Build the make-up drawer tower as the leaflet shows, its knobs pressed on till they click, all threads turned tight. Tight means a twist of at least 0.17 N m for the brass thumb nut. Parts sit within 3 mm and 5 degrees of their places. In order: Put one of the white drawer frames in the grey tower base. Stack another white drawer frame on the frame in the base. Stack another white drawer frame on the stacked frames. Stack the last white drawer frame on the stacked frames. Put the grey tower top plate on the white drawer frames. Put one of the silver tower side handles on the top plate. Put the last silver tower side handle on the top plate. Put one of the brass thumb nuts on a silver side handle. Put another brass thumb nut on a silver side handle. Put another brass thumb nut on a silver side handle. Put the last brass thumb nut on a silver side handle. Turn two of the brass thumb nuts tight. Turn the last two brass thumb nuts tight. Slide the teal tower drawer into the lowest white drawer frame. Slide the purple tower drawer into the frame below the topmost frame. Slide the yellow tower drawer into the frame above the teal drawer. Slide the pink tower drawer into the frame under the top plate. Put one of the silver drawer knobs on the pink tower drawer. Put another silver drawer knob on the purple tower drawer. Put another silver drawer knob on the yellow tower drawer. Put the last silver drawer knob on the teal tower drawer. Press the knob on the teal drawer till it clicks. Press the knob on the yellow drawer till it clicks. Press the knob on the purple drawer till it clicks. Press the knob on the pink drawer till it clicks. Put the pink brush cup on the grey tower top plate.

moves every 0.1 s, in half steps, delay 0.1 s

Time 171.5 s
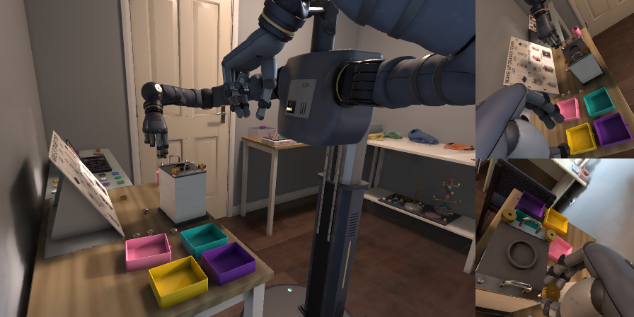C516 R438558463500600500536500407016t515531624i524561626m505563626r490542556l478541551e466515553 L507512371500600500571500429026t515474624i524433625m506433625r490460566l479461560e592493331

hold
hold
hold
R500500500
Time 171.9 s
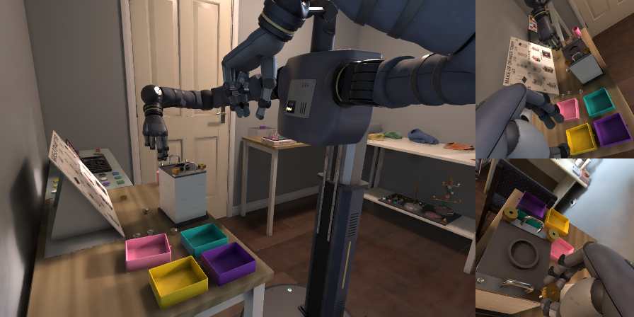C516 R439559463500600500537499407016t515531624i524561626m505563626r490542556l478541551e465517552 L507512371500600500571500429026t515474624i524433625m506433625r490460566l479461560e592493331

hold
R500502503
R502502504
R502504504499500502500
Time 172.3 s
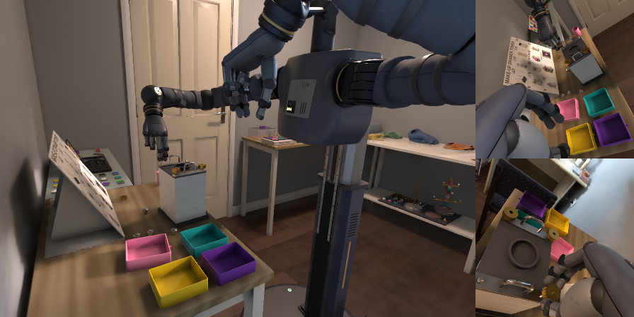C516 R439560463500600500537499407016t515531624i524561626m505563626r490542556l478541551e466517552 L507512371500600500571500429026t515474624i524433625m506433625r490460566l479461560e592493331

R502506501
R500510500
R500512500498500499500
R500512500
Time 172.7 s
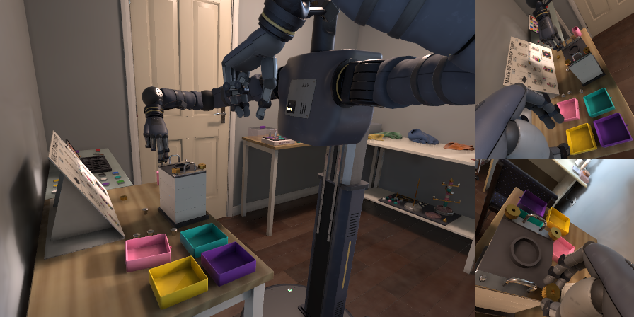C516 R439561463500600499537499407016t515531624i524561626m505563626r490542556l478541551e466517553 L507512371500600500571500429026t515474624i524433625m506433625r490460566l479461560e592493331

R500508500
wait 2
Rt500513496i498492497m500492496r500501500
Rt500505499i499497499m500497499r500501500
Rt500499500i500501500m500501500r500499500
Rt500498500i500502500m500502500r500499500
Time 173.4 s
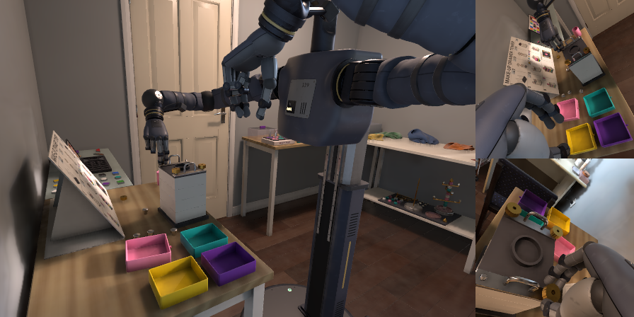C516 R439563463500600498537498407018t515530624i524561626m505563626r490543556l478541551e466518553 L507512371500600500571500429026t515474624i524433625m506433625r490460566l479461560e592493331

Rt500497500i500503500m500503500
Rt500496500i500504500m500504500
Ri500507500m500505500r500500503l500500503
Rt500498500i500505500m501503500r500499503l500499503
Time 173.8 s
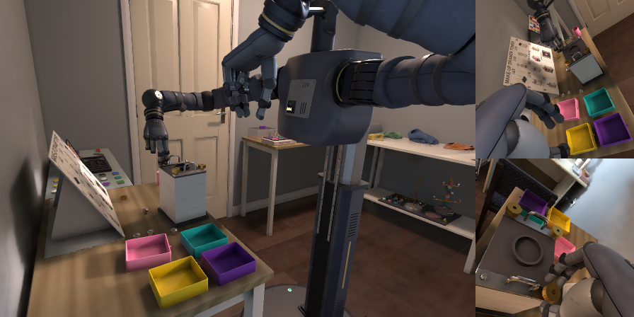C516 R439563463500600498537498407026t515526624i524566626m505567626r490542556l478541551e466518553 L507512371500600500571500429026t515474624i524433625m506433625r490460566l479461560e592493331

Ri500502500r500499507l501498506
Rl500499503
R499496502t500498501i500501500m500501500
R493474505500504500500r500500502l500500502
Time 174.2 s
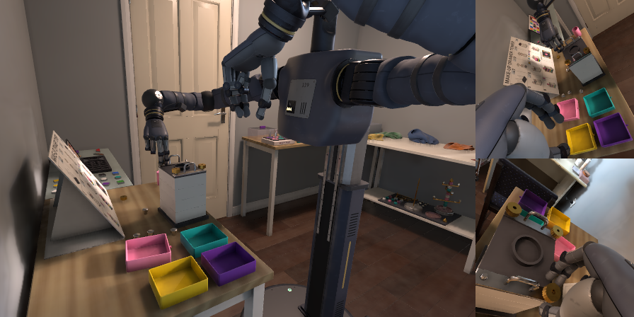C516 R439563463500600498537498407030t515525624i524569626m506570626r490541563l478540556e466518553 L507512371500600500571500429026t515474624i524433625m506433625r490460566l479461560e592493331

R484452507500512500500t500499500r500500502
R468454515500522500500r500500502
R451472522500532500500l501500501e505478519
R442494528500538500500l501500501
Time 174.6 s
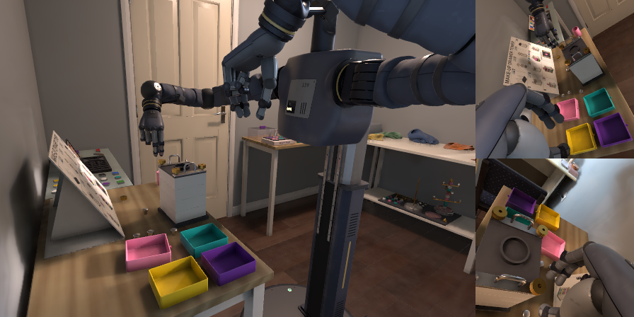C516 R434555466500600498526499403032t515523624i524570626m506570626r490541565l478540558e466515555 L507512371500600500571500429026t515474624i524433625m506433625r490460566l479461560e592493331

R442514528500540500500
R442538528501540498500l500499501
R443556526502538501500
R445568527502538501500
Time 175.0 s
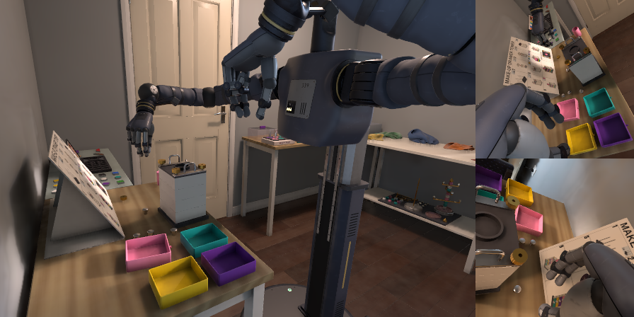C516 R421559472500600499497499400032t515523624i524570626m506570626r490541566l479539559e468514558 L507512371500600500571500429026t515474624i524433625m506433625r490460566l479461560e592493331

R445574527500538500500
R443576526500540500500
R443574526502540501500
R444572525502538501500
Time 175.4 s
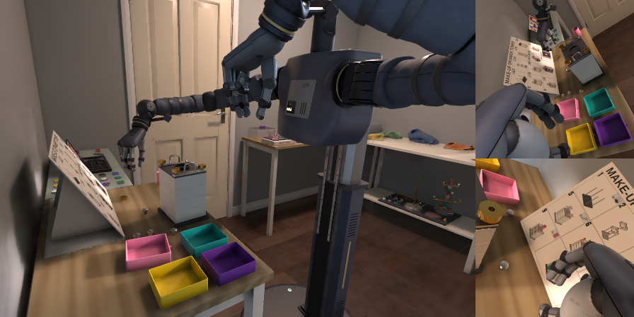C516 R409575478500600499468499405032t515523624i524570626m506570626r490541566l479539559e469518558 L507512371500600500571500429026t515474624i524433625m506433625r490460566l479461560e592493331

R444572525502538501500e497520482
R448568523500534500500e495514481
R455558521499530502500e495516481
R469540513500522503500
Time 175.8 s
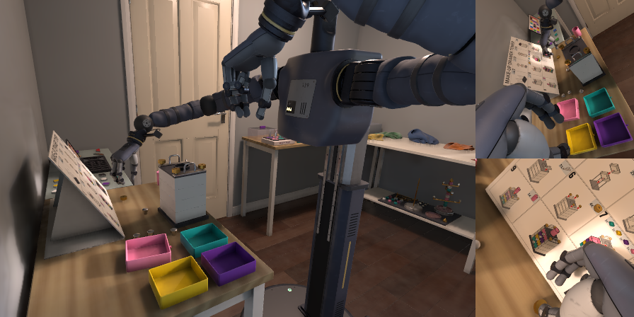C516 R398590483501600500445500417032t515523624i524570626m506570626r490541566l479539559e468523554 L507512371500600500571500429026t515474624i524433625m506433625r490460566l479461560e592493331

R483524509502514501500
R492510504
hold
hold
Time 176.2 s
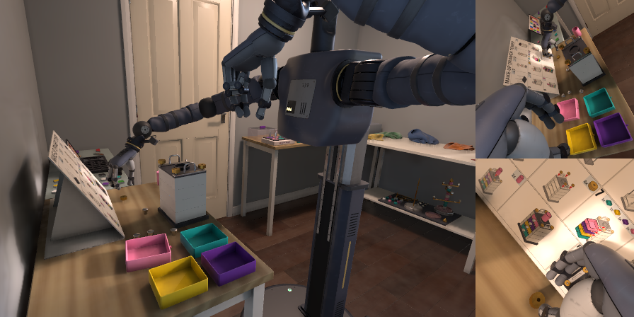C516 R394594484500600500438500422032t515523624i524570626m506570626r490541566l479539559e468525552 L507512371500600500571500429026t515474624i524433625m506433625r490460566l479461560e592493331

hold
R499512502
R498528503
R498542503
R496546502
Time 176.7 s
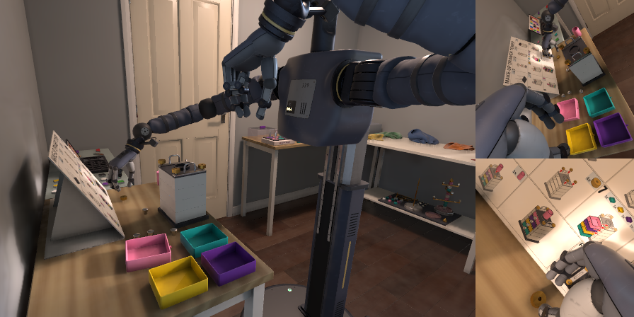C516 R394597485500600500438500422032t515523624i524570626m506570626r490541566l479539559e468526551 L507512371500600500571500429026t515474624i524433625m506433625r490460566l479461560e592493331

R496542502
R498532503
R499520502
R499512502
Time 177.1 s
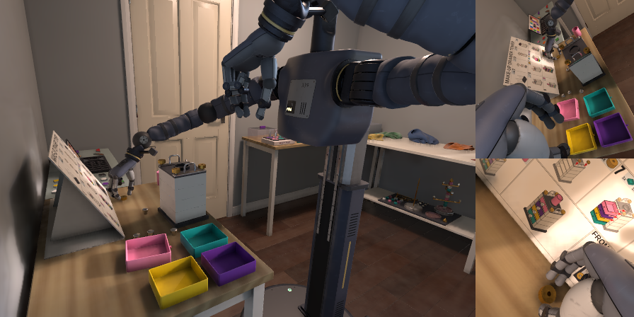C516 R393606485500600500438500422032t515523624i524570626m506570626r490541566l479539559e468531547 L507512371500600500571500429026t515474624i524433625m506433625r490460566l479461560e592493331

hold
hold
Rt500504500i500495500m500495500
Rt500505500i500494500m500494500
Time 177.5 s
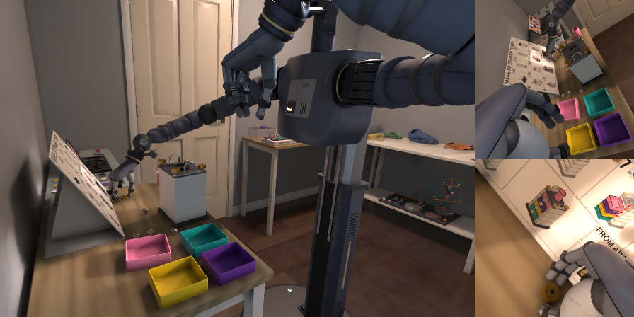C516 R393607485500600500438500422032t515523624i524570626m506570626r490541566l479539559e468531546 L507512371500600500571500429026t515474624i524433625m506433625r490460566l479461560e592493331

Ri500494499m500494499
Rt500504500i500494499m500494499
Rt500504500i500494500m500494500
Rt500499500i500496500m501500500
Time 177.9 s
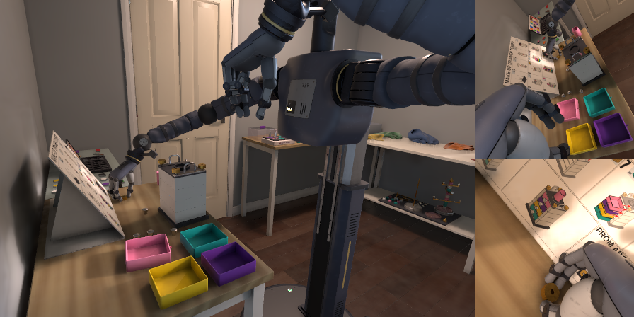C516 R393607485500600500438500422021t515528624i524564625m506564625r490541566l479539559e468531546 L507512371500600500571500429026t515474624i524433625m506433625r490460566l479461560e592493331

Rt501505499i499500500m500499499
Rt502513496i499498498m500496497r500500498l500501498
Rt502521493i499494497m499492496r500500497l501500497
Ri499491497m499491496l501501497
